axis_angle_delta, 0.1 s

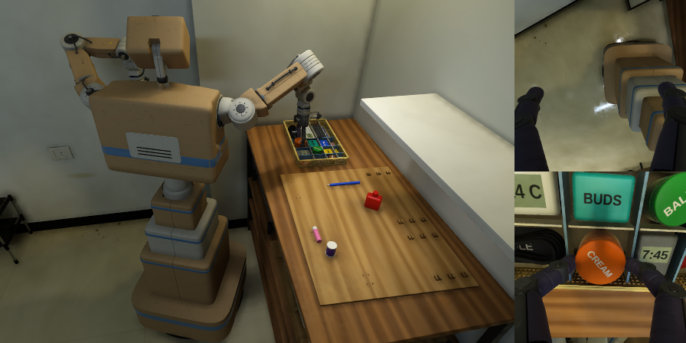R 394 -472 51, 0 0 -100, -95 -32 0, 49, tips 0 -33 146, 0 33 146. L 306 270 165, 0 0 -100, 0 -100 0, 126, tips 0 75 146, 0 -74 147. Base. Camera -973 -532 882, 78 15 -60, 20 -98 1

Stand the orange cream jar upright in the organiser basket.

right position: 0.0 0.0 -0.1; rotation: 0.02 -0.82 0.57 0.1; gripper: 3.5; thumb: 0.0 0.3 -0.1; index: 0.0 -0.7 -0.1
left position: 0.0 0.0 0.0
base: 0.0 0.0 0.0
